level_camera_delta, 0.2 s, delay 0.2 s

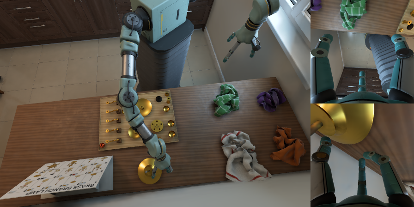R 42 969 -8, 22 88 -42, 89 -1 45, 57, tips 0 -86 146, 10 6 147, -11 5 147. L 400 613 553, 0 100 0, -75 0 -66, 142, tips 0 82 147, 71 -41 147, -71 -41 147. Base. Camera 1010, -2 92 39, 100 2 0

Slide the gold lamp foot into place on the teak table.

R498504501500500501501t500500500i500500500m500500499 L500500500500500500500 B500500500
